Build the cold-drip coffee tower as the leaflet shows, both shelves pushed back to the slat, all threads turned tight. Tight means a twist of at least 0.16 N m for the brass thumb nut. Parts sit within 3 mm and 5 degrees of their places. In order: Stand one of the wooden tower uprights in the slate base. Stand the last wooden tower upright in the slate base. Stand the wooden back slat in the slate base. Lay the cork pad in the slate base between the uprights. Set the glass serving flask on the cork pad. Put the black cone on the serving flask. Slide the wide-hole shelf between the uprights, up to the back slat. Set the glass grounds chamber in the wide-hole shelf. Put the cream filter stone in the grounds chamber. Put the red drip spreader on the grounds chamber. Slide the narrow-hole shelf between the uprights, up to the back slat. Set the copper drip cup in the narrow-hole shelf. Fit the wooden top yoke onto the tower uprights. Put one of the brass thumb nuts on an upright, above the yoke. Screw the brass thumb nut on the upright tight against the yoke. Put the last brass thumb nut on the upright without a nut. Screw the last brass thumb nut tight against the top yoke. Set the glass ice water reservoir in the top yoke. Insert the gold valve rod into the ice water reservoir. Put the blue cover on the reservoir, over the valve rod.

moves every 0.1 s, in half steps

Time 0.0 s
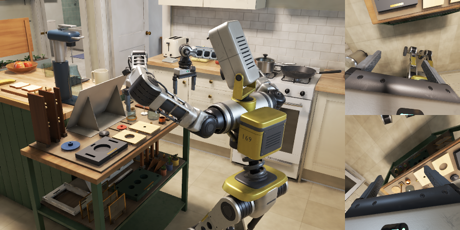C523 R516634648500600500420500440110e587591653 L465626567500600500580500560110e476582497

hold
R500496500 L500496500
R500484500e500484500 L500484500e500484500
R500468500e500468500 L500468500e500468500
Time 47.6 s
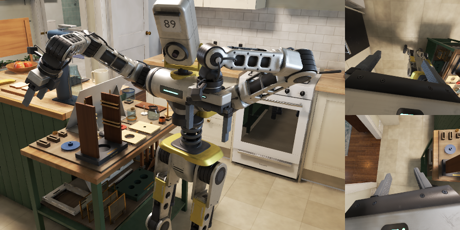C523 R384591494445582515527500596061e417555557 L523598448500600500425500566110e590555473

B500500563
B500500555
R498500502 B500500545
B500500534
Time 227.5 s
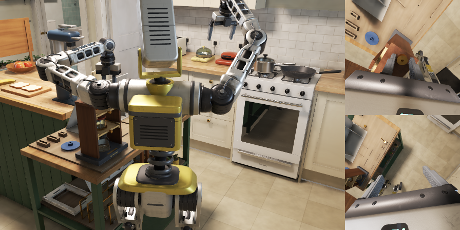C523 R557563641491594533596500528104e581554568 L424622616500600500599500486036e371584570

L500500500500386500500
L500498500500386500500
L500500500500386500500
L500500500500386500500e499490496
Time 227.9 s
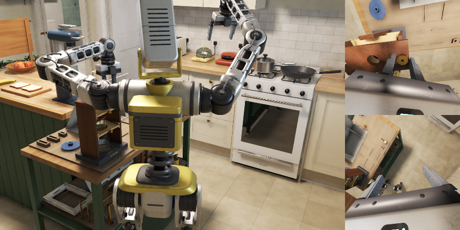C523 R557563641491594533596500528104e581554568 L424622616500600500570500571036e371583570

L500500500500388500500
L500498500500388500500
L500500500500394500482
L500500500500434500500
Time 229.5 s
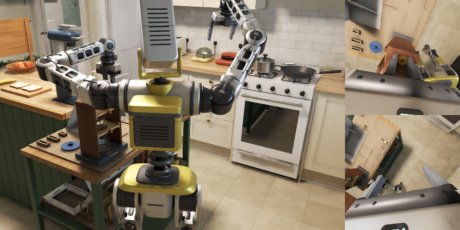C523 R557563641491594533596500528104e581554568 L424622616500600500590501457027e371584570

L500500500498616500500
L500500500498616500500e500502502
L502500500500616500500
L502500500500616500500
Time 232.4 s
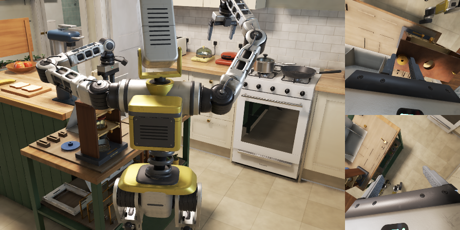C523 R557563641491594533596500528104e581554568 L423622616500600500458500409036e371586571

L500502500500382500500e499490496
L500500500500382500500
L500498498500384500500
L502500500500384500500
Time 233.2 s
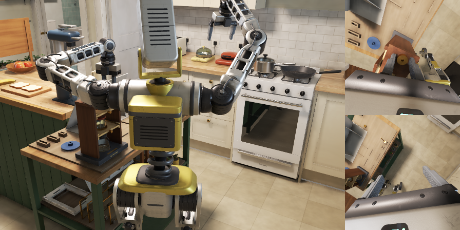C523 R557563641491594533596500528104e581554568 L424622616499600500598501481036e371583570

L500500500500384498500
L500502500500382498500e499492496
L500500500500382500500
L500500500500384500500
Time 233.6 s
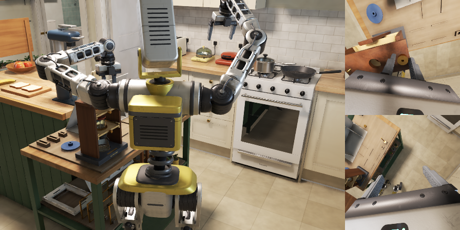C523 R557563641491594533596500528104e581554568 L424622616500600500585500553036e371582570

L500500500500384500500
L500500500500384500500e502492498
L500500500500392500482
L500500500500434500500
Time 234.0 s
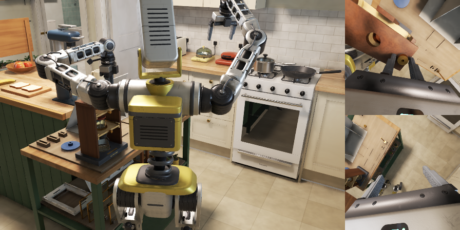C523 R557563641491594533596500528104e581554568 L424622616500600500508500600027e371581569

L500500500500486500500
L500500500500546500500
L500500500500592500500
L500500500500612500500e500502502
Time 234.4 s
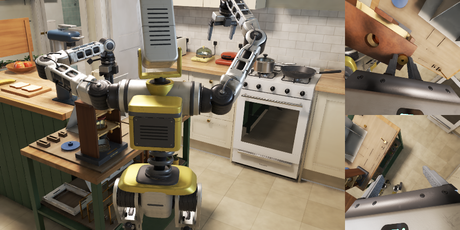C523 R557563641491594533596500528104e581554568 L424622616500600500521500598027e371582569

L500500500500616500500
L500500500500616500500
L500500500500616500500e500506502
L500500500500616500500
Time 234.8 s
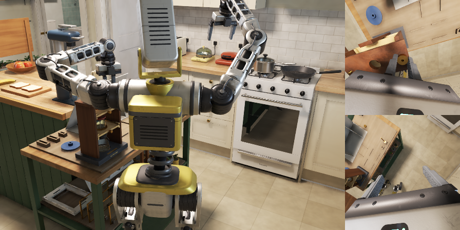C523 R557563641491594533596500528104e581554568 L424622616500600500587500549027e371583570

L500500500500616500500
L500500500500616498500e500502500
L500500500500616500500
L500500500500616500500
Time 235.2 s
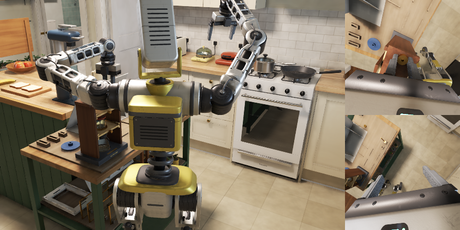C523 R557563641491594533596500528104e581554568 L424622616500600500594500467027e371584570

L502500500500616500500
L502500500500616500500e500504502
L502500500500618500500
L500500500500616500500
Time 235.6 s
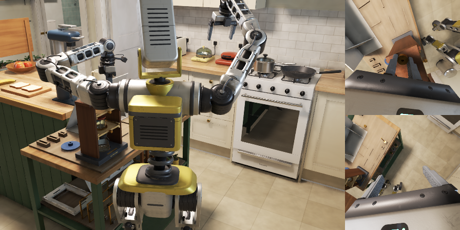C523 R557563641491594533596500528104e581554568 L424622616500600500527501404027e371585571

L500500500500616500500e500502500
L500500500500616500500
L502500498498616500500
L502500498498616500500
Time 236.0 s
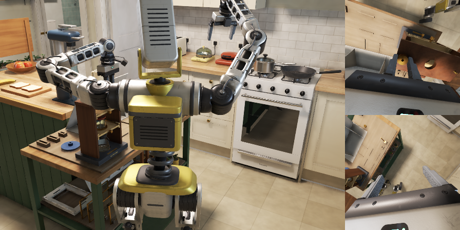C523 R557563641491594533596500528104e581554568 L424622616500600500446500416027e371586571

L500500500500616500500e498502498
L500502500500616500500
L500500500500616500500
L502500500500616500500
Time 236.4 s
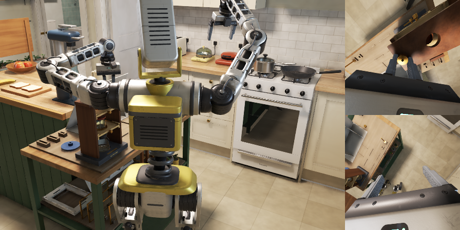C523 R557563641491594533596500528104e581554568 L424622616500600500401500485027e371587571

L502500500500610500500e500500500
L502500498500570500500
L500500498500526500500
hold
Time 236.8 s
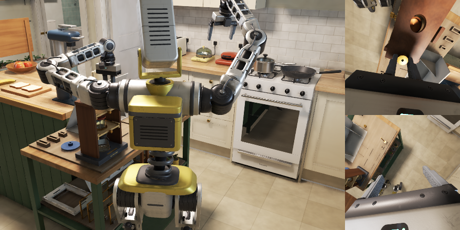C523 R557563641491594533596500528104e581554568 L424622616500600501407500536027e371587571

hold
L500500500498496500510
L502500500498488500509
L502500500500452500500
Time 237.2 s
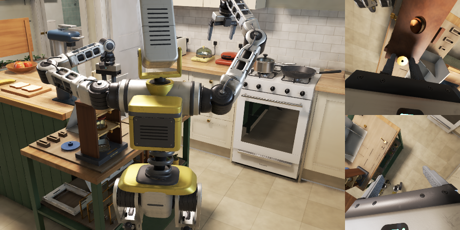C523 R557563641491594533596500528104e581554568 L424622616500600500406500535037e371587571

L500500500500412500500
L498500500500390500500
L500500500500386500500e499490496
L500500500500384500500
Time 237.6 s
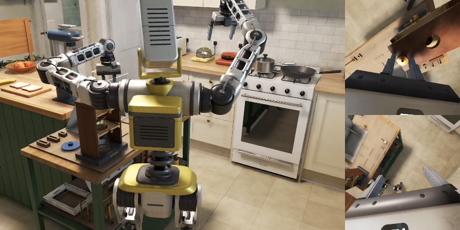C523 R557563641491594533596500528104e581554568 L424622616500600500407500462036e371587571

L500500500500384500500
L500500502500384500500
L500500502500384500500
L500500500500382500500e499490496
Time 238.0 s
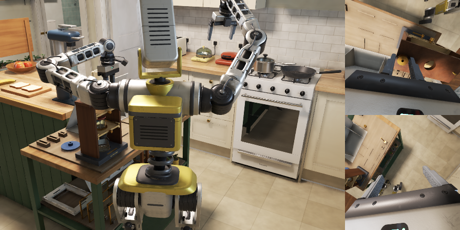C523 R557563641491594533596500528104e581554568 L424622616500600500457500410036e371586571

L500500500500382500500
L500500500500384500500
L500500500500384500500
L500500500500384500500
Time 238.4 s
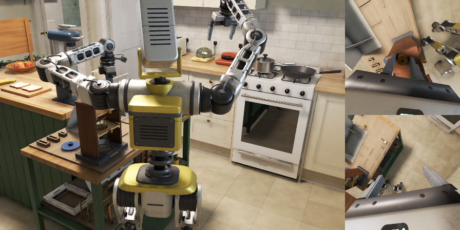C523 R557563641491594533596500528104e581554568 L424622616500600500540500409036e371585570

L500500500500384500500e499492496
L500500500500384500500
L500500500500382500500
L500500500500382500500
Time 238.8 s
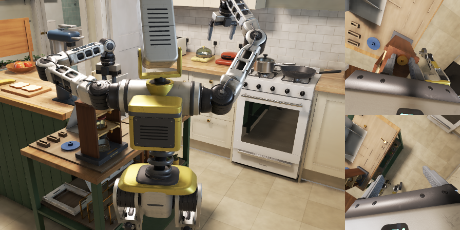C523 R557563641491594533596500528104e581554568 L424622616500600501595500470036e371584570

L500500500500384500500e499490496
L500500500500384500500
L500500500500384500500
L500500500500384500500
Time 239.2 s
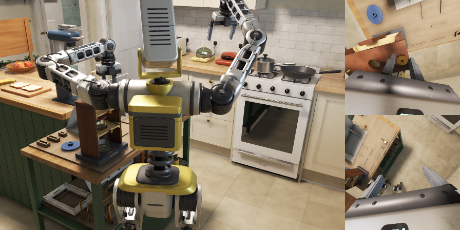C523 R557563641491594533596500528104e581554568 L424622616499600500585500553036e371582570

L500500500500384500500e500494498
L500500500500382500500
L500500500500390500482
L500500500500434500500
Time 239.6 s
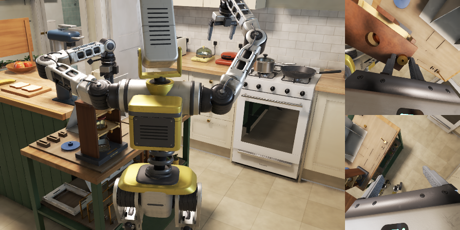C523 R557563641491594533596500528104e581554568 L424622616499600500507501600026e371582570

L500500500500488500500
L500500500500548500500e500496498
L500500500500592500491
L500500500500612500500
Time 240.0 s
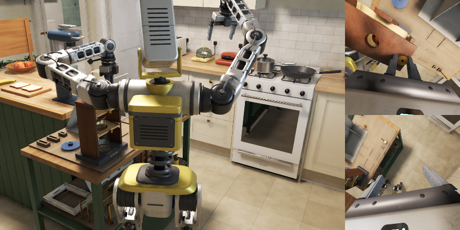C523 R557563641491594533596500528104e581554568 L424622616499600500521501598025e371581570

L500500500500614500500
L500500500500616498500e498504498
L500500500500616498500
L500500500500616500500
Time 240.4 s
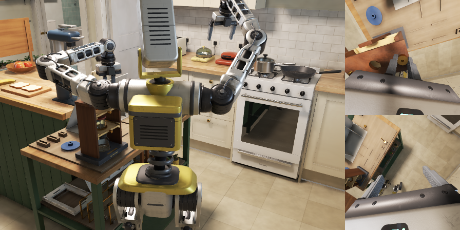C523 R557563641491594533596500528104e581554568 L424622616499600500592501540025e371583570

L500500500500616500500
L500500500500616500500e500502500
L500500500500616500500
L500500500500616500500
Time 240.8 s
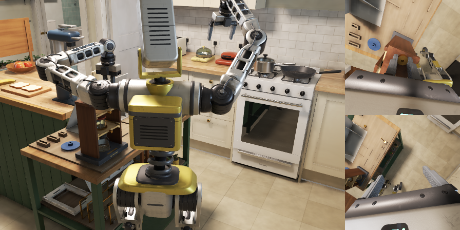C523 R557563641491594533596500528104e581554568 L424622616499600501594501467025e371584570

L500500500500616500500
L500500500500616500500e500502500
L502500500500616500500
L502500500500616500500
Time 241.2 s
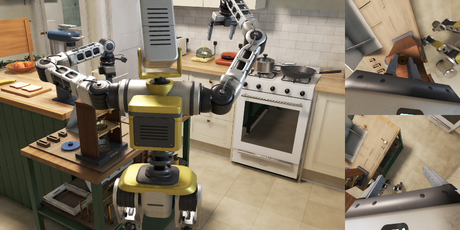C523 R557563641491594533596500528104e581554568 L424623616500600501528501404025e370585570

L502500500500618500500
L500500500500618500500e500500500
L500500500498616500500
L500500498498616500500
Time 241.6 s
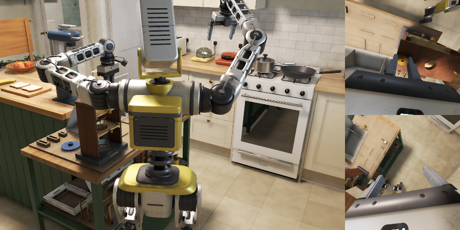C523 R557563641491594533596500528104e581554568 L424623616500600500446501416025e371586571

L502500498500616500500
L500500498500616500500
L500500500498616500500e503500504
L500500500498616500500
